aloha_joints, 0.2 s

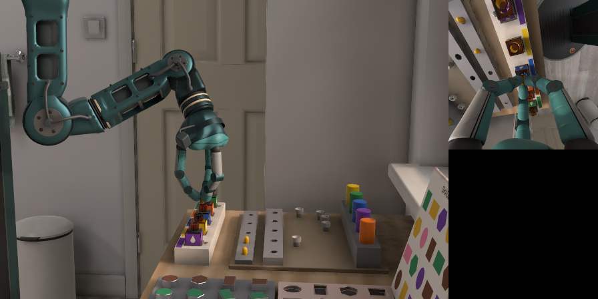R joints -19 -10 126 -35 -95 -126, 342 22 90, 0 0 -100, -70 71 0, 5, tips 0 -11 153, 9 5 152, -10 6 152. Torso joints 704. Base. Camera 471 -1232 422, -7 98 -19, 100 7 0
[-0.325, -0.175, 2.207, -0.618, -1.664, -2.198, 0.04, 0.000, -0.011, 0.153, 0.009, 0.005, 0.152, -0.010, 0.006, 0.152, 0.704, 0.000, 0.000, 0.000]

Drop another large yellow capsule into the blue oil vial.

[-0.325, -0.182, 2.188, -0.617, -1.643, -2.183, 0.00, 0.000, -0.008, 0.151, 0.004, 0.002, 0.150, -0.006, 0.003, 0.150, 0.704, 0.000, 0.000, 0.000]
